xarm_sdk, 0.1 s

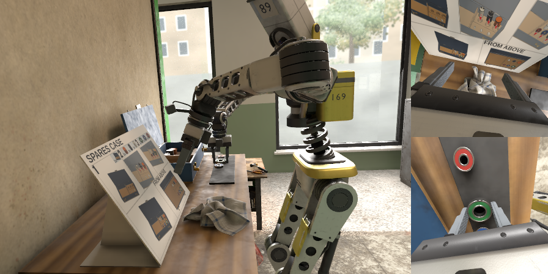R 334 -280 21, 0 0 -100, -100 5 0, 51. L 431 276 181, 42 -2 -91, -5 -100 0, 110. Base. Camera 310 1045 403, 7 -98 -19, -100 -5 -6
right.set_servo_cartesian([334.0, -279.7, 20.8, -180.0, -0.1, -92.7])
right.set_gripper_position(394)
left.set_servo_cartesian([430.9, 275.5, 180.8, -179.9, -25.1, -3.1])
left.set_gripper_position(850)
base.move(0.0, 0.0, 0.0)

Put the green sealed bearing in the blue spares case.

right.set_servo_cartesian([334.0, -279.7, 27.8, -180.0, -0.1, -92.7])
right.set_gripper_position(318)
